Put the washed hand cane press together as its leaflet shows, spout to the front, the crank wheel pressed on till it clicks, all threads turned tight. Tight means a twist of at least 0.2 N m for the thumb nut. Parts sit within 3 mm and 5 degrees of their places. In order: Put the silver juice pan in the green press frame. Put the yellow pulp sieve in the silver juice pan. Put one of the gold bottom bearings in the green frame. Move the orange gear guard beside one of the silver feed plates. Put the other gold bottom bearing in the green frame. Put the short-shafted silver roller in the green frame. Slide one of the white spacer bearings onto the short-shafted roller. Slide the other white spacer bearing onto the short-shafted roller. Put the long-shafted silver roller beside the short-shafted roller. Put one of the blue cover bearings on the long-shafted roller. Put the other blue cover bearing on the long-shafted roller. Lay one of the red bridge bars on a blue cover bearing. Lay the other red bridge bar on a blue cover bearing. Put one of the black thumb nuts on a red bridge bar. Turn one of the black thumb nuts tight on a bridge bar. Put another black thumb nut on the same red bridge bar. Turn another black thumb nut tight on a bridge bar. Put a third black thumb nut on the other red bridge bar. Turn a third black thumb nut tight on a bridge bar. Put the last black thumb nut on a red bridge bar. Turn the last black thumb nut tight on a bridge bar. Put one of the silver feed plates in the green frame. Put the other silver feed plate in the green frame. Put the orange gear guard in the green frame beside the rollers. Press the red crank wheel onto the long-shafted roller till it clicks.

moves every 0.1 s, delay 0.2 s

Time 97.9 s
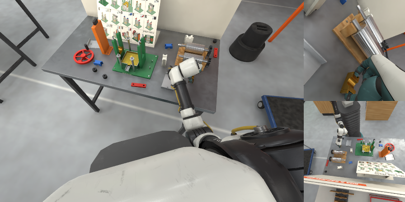C563 R562656370530595494527498596023t515520624i515573625m507545563r490543556l478542551e549628272

Ri500507500m500499509r500499504l501498506
Rt500498500l500500503
Rm500501504r501498503l500500503
Rr501498504l500500502
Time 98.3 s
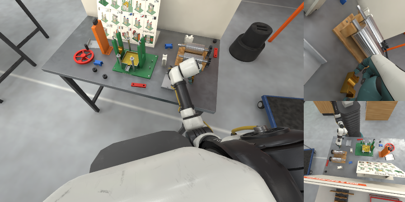C563 R562656370530595494527498596039t515509624i515584625m507543569r490541561l478540554e549628272

Rm500500502
Rr500501503l501499502
Rl501499502
hold
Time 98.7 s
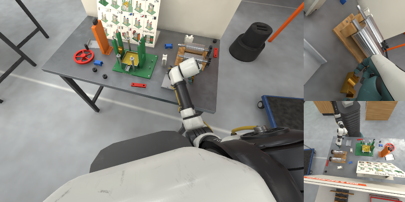C563 R562656370530595494527498596040t515509624i515584625m507544573r491539564l478540558e549628272

R499496499
R499487499
R499479499
R500484499
